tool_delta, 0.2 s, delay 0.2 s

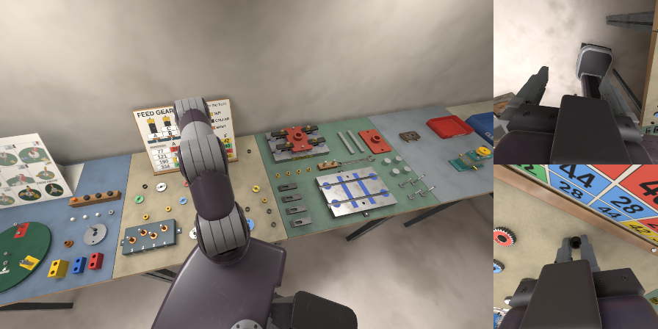R -187 812 535, 0 100 0, 66 0 75, 20. L -481 589 -218, 0 100 0, 30 0 95, 94. Base. Head -72 54. Camera 826, 0 81 58, 100 0 0

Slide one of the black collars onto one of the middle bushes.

R499445478500500500480 L500500500500500500500 B500500500
